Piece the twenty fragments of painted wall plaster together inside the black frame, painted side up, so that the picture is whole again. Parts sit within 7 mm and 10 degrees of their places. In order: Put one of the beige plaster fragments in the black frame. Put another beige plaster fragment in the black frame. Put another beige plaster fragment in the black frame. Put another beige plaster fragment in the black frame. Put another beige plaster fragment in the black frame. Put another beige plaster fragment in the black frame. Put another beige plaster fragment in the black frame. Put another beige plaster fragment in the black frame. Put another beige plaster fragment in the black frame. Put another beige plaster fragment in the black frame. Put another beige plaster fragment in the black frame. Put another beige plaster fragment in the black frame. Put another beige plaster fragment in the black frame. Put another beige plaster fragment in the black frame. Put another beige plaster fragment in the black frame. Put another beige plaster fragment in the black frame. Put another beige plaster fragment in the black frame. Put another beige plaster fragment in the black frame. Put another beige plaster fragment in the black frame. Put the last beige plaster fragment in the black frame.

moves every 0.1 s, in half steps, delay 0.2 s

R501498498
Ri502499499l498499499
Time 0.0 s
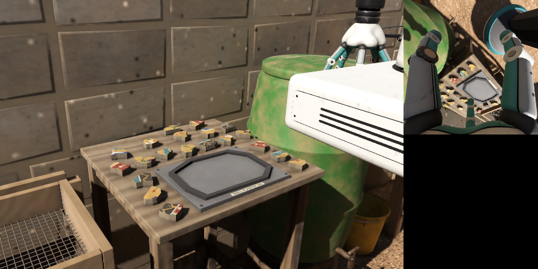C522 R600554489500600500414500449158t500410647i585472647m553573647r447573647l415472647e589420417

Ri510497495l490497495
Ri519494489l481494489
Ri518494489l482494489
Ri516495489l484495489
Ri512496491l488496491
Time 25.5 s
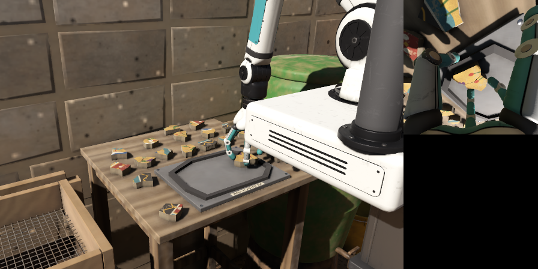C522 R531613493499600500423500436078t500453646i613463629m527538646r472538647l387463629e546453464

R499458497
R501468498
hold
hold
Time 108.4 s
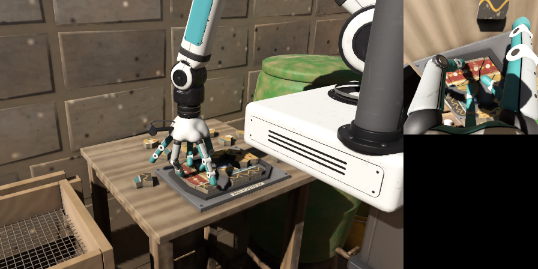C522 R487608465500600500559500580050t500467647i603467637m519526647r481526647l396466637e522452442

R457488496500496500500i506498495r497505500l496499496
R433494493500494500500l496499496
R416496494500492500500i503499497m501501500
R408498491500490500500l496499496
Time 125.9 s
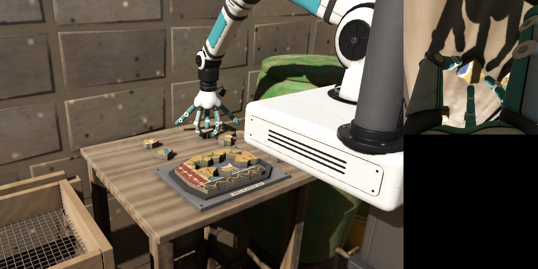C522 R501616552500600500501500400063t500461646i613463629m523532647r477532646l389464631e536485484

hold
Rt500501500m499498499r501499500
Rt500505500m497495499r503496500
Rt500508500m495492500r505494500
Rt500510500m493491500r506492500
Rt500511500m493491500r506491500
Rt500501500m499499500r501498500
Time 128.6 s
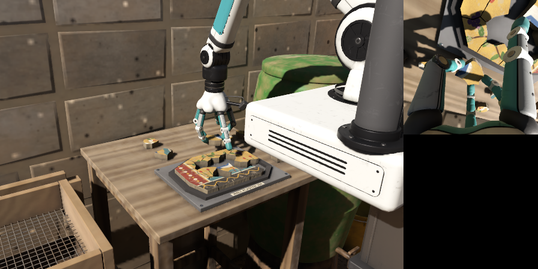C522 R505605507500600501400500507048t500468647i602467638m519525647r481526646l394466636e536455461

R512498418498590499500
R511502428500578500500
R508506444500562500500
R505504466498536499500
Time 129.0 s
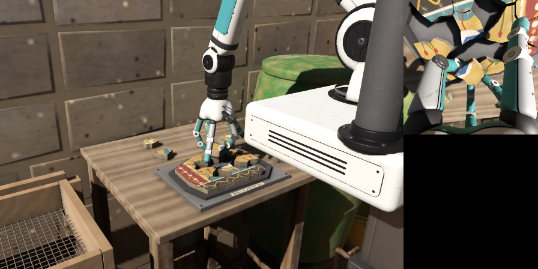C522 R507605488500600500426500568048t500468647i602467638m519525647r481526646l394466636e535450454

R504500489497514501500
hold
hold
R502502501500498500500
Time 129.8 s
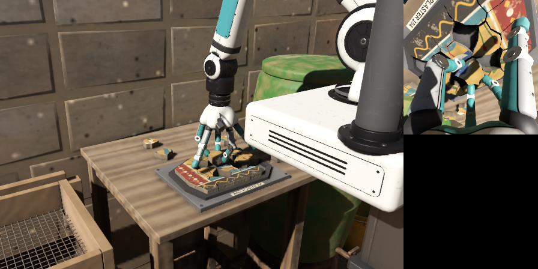C522 R507608483500600500443500582048t500468647i602467638m519525647r481526646l394466636e533451454

R502504501
hold
hold
R503500499t500503499i503499497m499498500r501499500l499500499
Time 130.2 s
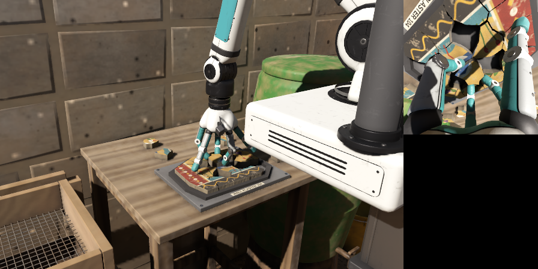C522 R507610483500600500443500582048t500468647i602467638m519525647r481526646l394466636e533452455

Rt500501500i501500499m500499500r500499500l499500500
Rt500499500i501500500m500501500r499500500
Rr499500500l499500499
Rt500499500m501501500r499501500
R502494501t500498500i503499498m502502500r499502500
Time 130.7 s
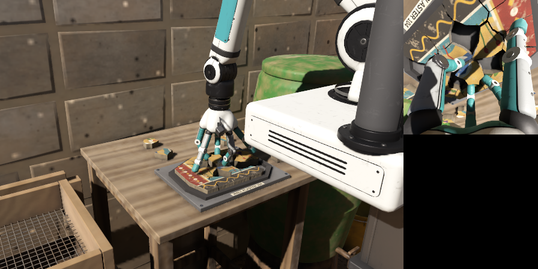C522 R507610483500600500443500582050t500466647i601467639m519526647r481527646l395466636e533452455

R502486501t500496500i506498495m503504500r498503500l496498497
R499480502i508497493l494498495
R480480517502496501500i507498494
R456486538500490500500i506498495l496499496
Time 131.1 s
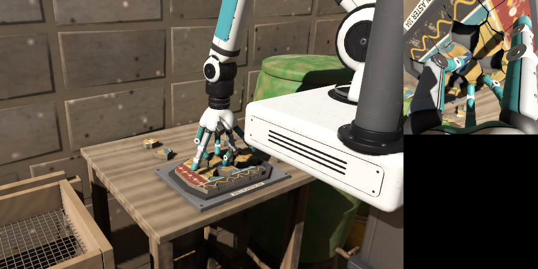C522 R507608483500600500443500582055t500464647i605466636m521528647r479529646l393465634e534451453

R428494559500486500500l498499498
R411498574500484500500
R403498578500482500500l497499497
R402498580500480500500l498499498
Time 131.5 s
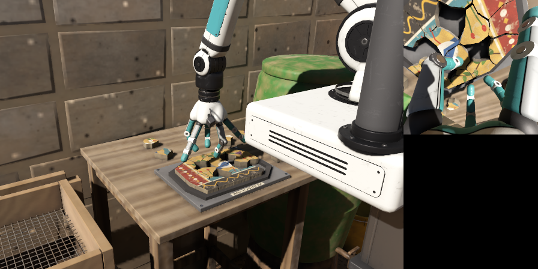C522 R495606492500600500436500577058t500463647i612464630m522530647r478530647l389464631e529456456

R402498580501482503500
R402498580501482503500
R402498580502482501500
R406500576502482501500
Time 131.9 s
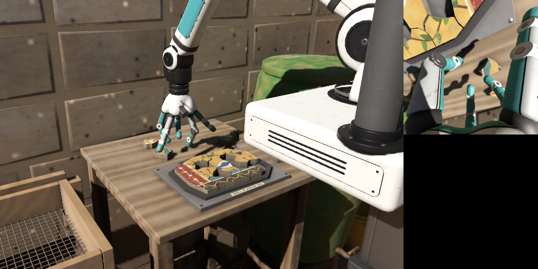C522 R473606510500600500426500568058t500463647i612464630m522530647r478530647l388463630e520469463

R421510562501484503500
R443520546501488503500
R470514526
hold
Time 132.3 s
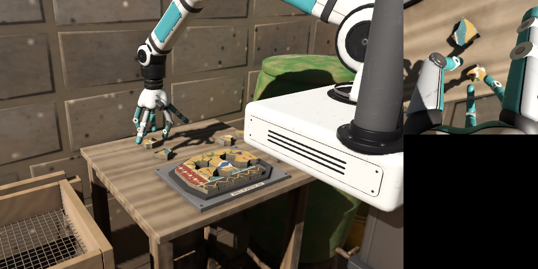C522 R455608525501600500418501558058t500463647i612464630m522530647r478530647l387463629e513487468

R502496501
hold
R502502501
R502516501
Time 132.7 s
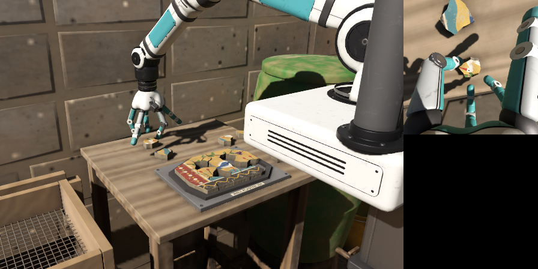C522 R452609527500600500418500557058t500463647i612464630m522530647r478530647l387463629e513489468

R504530501
R504530501
R502518501
R503508499
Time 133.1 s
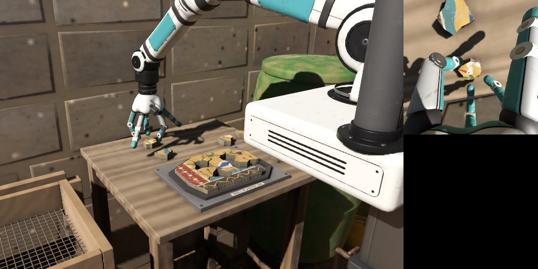C522 R452614528500600500418500557058t500463647i612464630m522530647r478530647l387463629e512493469

hold
hold
hold
hold
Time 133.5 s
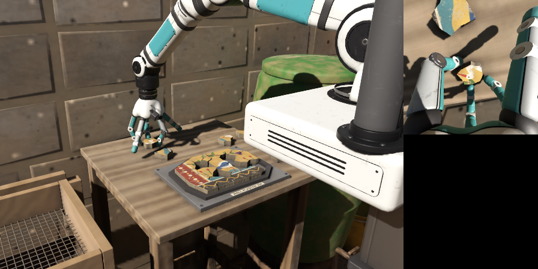C522 R452616528500600500418500557058t500463647i612464630m522530647r478530647l387463629e512494470

Rt500502500m499498500r501499500
Rt500506500m496495500r503496500
Rt500509500m495493500r505493500
Rt500511500m493491500r506491500
Rt500511500m493491500r507491500
Rt500502499m499498499r501499499
Rt500504497i499500501m498497497r502498498l502501502
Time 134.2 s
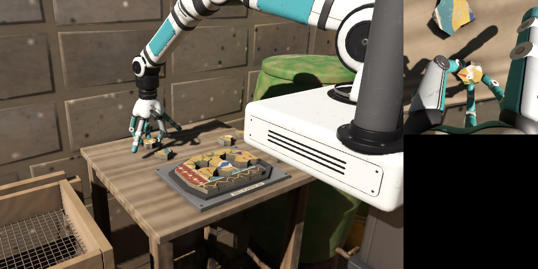C522 R452616528500600500418500557043t500471648i612464630m518524648r482524647l387463629e512494470

Ri497501502l504501503
R502494501i496501503l505502504
R502472501i497501503l504501504
R507450498500498500500i494502505l506502505
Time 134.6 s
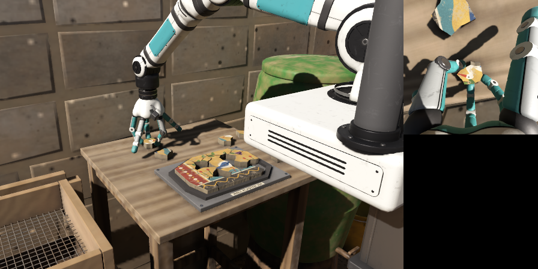C522 R452616528500600500418500557043t500471647i610464632m518524647r482524647l390464632e512494470

R526446485500496500500
R547458471500492500500i497501502m498497499l503501503
R573476458500488500500i499500501l502501501
R590490450498486499500i499500501l501500500
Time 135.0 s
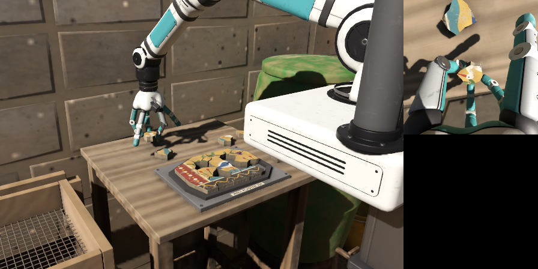C522 R455607526500600501416500555043t500471647i604466637m518524647r482524647l396466637e515482467

R598496446498484499500
R598498444500484500500i501500499l501500501
R596498443500484500500
R596498443498484499500
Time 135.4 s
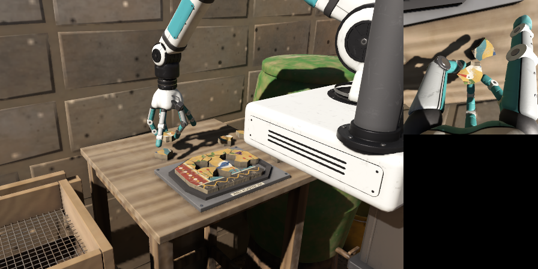C522 R474605515500600500411500545044t500471647i603466638m518524647r482524647l397466637e523466463

R598498444498484499500i499500500
R598498444500484500500
R598498444501484498500i497501502l499500499
R594498444499486497500
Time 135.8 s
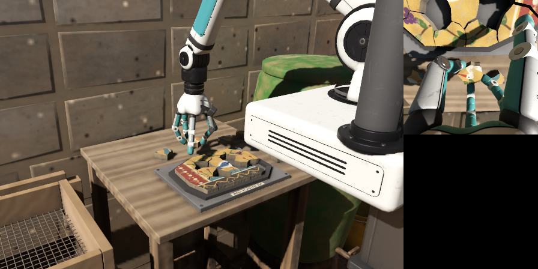C522 R495605502499600500406499534044t500471647i604466637m518524647r482524647l398467638e532456459

R578502454498488499500
R557506466500490500500l501500500
R533504481
hold
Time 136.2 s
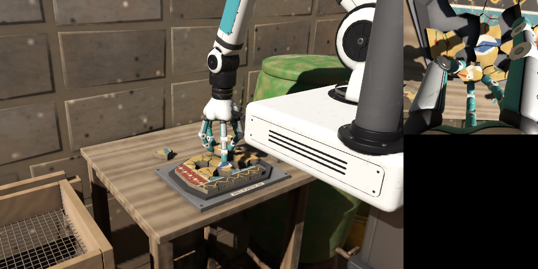C522 R513606491499600500403499524044t500471647i602467638m518524647r482524647l398467638e539450457

hold
hold
R504504501
R503510503498498499500
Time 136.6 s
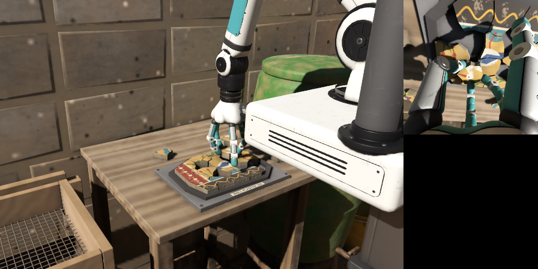C522 R515606490500600500403500523044t500471647i602467638m518524647r482524647l399467638e539450457

R503510503
R502510501500500500500
R503506499
R503504499m497498499r501496498
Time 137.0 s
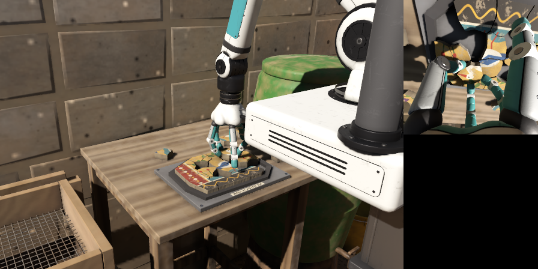C522 R515608491500600499402500522044t500471647i602467638m518524647r482524647l399467638e538452459

hold
R502500501
hold
hold
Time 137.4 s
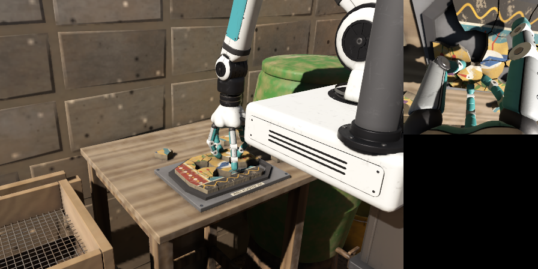C522 R515610490500600500402500522044t500471647i602467638m517525647r482524647l399467638e538453459

R503500499t500503499m499498499r502498499
Rt500501500m500499500r501499500
R503500499t500499500m500501500r500501500
Rm500501500
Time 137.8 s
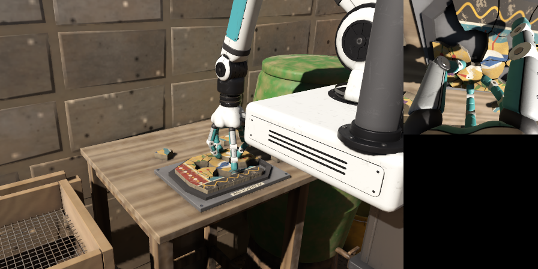C522 R515610490500600500403500522044t500471647i602467638m517525647r482524647l399467638e538453459

R503496499t500499500m501501500r499501500
R502492501t500499500m501501500
R502486501t500496500i504499497m502503500r498503500l496499497
R506480500t500493500i508498494m504505500r496506500l492498495
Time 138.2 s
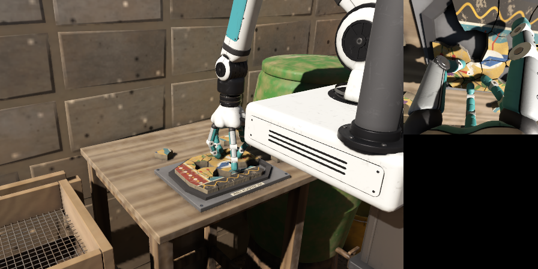C522 R515609490500600500403500522047t500469647i602467638m518526647r481525647l399467638e538452459

R525482506500496500500t500492500i509497493m505506500r496507500l491497493
R548486516500490500500i507498494r497504500l493498494
R570492523500482500500i504498496r499502500l497499497
R587496529500478500500l496499496
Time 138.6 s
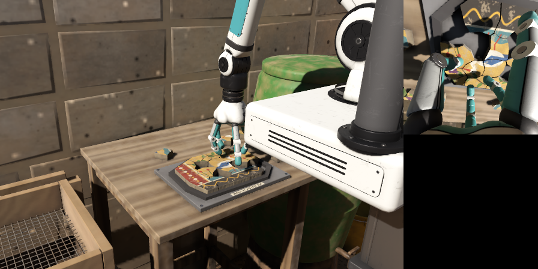C522 R520606492500600500402500519061t500461647i610464632m522531647r477531647l391465633e542450458

R595500531500478500500i502499498l494498494
R598500530500478500500l496499496
R596498529500478500500
R591500530503478499500l496499496
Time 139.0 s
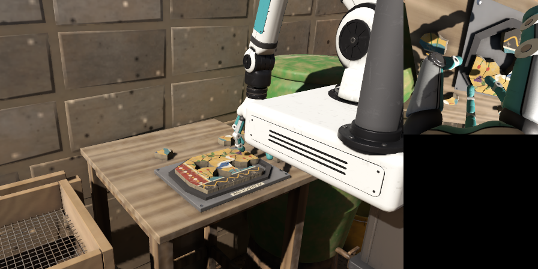C522 R540606498500600499400500502063t500460647i612463629m523532647r477532647l391465633e553449463

R576512525503482499500l496499496
R558522517501486498500
R531518508
hold
